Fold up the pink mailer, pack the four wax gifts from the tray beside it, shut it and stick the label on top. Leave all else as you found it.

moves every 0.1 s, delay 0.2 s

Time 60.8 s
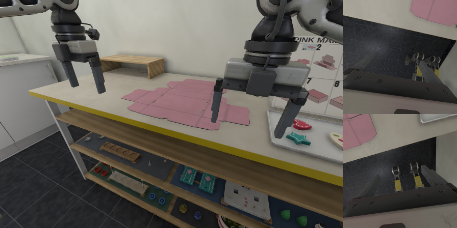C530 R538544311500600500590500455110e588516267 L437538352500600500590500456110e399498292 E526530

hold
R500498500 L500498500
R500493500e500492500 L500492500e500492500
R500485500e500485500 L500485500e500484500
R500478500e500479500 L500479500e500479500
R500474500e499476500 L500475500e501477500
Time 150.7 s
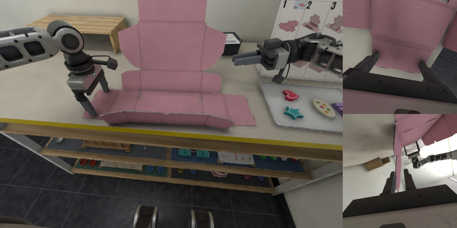C550 R552562359403523507490487401022e604537285 L437590339500600500493500400108e387531287 E505550

R502521503503498487500
R501521503502498487500
R500520503502499486500
R499518503502499486500
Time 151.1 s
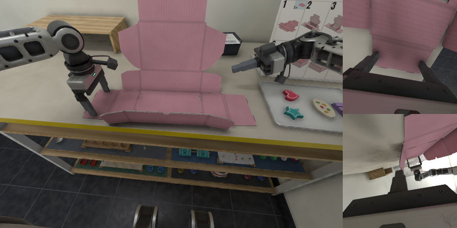C550 R554572359410544505491494401000e603535286 L437590339500600500493500400108e387531287 E505550

R498516502502498487500
R497513502502498488500
R497507501502499492500e498491502 Le499503500
R499503501
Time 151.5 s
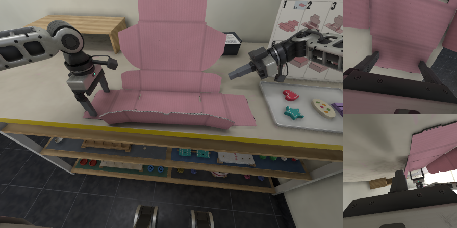C550 R553579360420560505493499400000e601532287 L437590339500600500493500400108e387531287 E505550

hold
hold
R493503505499500501500
R486506509499500502500
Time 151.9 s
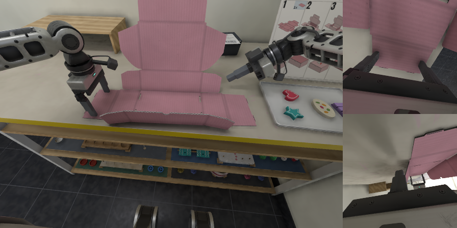C550 R553580360424564505494501400000e602531287 L437590339500600500493500400108e387531287 E505550

R479508509500500502500
R476509506500500502500
R476509504500500502500
R480507501500500502500
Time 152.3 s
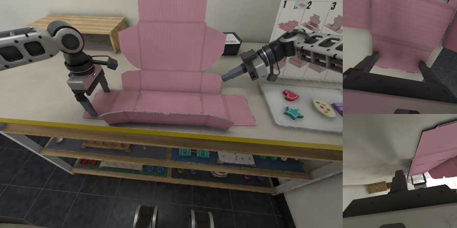C550 R546582363422562505494500400000e597533291 L437590339500600500493500400108e387531287 E505550

R488503488
R496499475500501500500
R498496471500503499500
R495494474500504499500e525484480
